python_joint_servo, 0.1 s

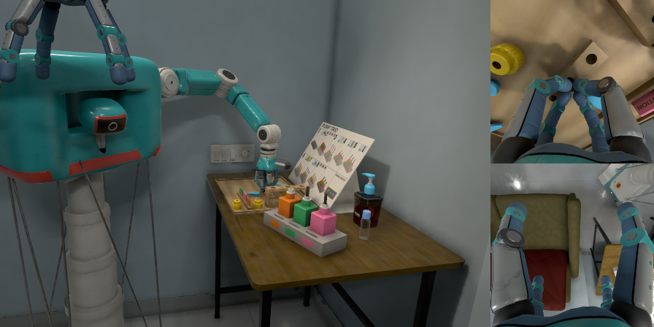R joints 110 63 -83 71 -68 106 123, 513 -319 1216, 0 0 -100, 0 100 0, 126, tips 0 -73 123, 72 0 123, 0 72 123, -72 0 123. L joints 7 92 -42 101 -95 54 -34, 293 569 788, 0 0 -100, 67 -75 -1, 8, tips 0 11 121, 10 0 121, 0 -11 121, -11 0 121. Torso joints 459. Base. Camera 895 -562 1222, -51 82 -26, 84 53 3
right.servo_j([1.927, 1.107, -1.441, 1.239, -1.185, 1.846, 2.145])
right.gripper.move(0.126)
right.move_thumb(0.000, -0.073, 0.123)
right.move_index(0.072, 0.000, 0.123)
right.move_middle(0.000, 0.072, 0.123)
right.move_ring(-0.072, 0.000, 0.123)
left.servo_j([0.131, 1.613, -0.737, 1.761, -1.660, 0.947, -0.601])
left.gripper.move(0.008)
left.move_thumb(0.000, 0.011, 0.121)
left.move_index(0.010, 0.000, 0.121)
left.move_middle(0.000, -0.011, 0.121)
left.move_ring(-0.011, 0.000, 0.121)
torso.move(0.459)
base.move(0.000, 0.000, 0.000)

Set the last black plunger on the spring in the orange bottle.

left.servo_j([0.119, 1.626, -0.741, 1.777, -1.661, 0.930, -0.749])
left.gripper.move(0.000)
left.move_thumb(0.000, 0.008, 0.120)
left.move_index(0.001, 0.000, 0.116)
left.move_middle(0.000, -0.003, 0.117)
left.move_ring(-0.004, 0.000, 0.118)
